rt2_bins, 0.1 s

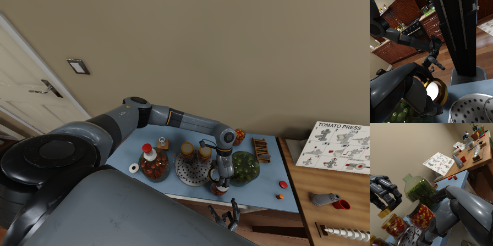R 252 -100 99, 78 59 -22, 60 -80 0, 96, tips 16 -11 123, 29 105 124, 6 105 125, -13 40 67. L 347 -26 185, -3 11 -99, 76 65 5, 65, tips 17 -6 124, 27 -88 125, 6 -88 124, -14 -42 57. Base. Head 25 53. Camera 117 31 833, 55 25 -80, 42 -91 0

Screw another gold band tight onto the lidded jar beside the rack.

0 128 128 128 128 128 128 0 128 128 128 128 128 128 128 128 128 128 128 128 124 120 122 123 126 139 121 128 128 128 128 128 128 128 128 128 128 128 128 128 128 128 128 128
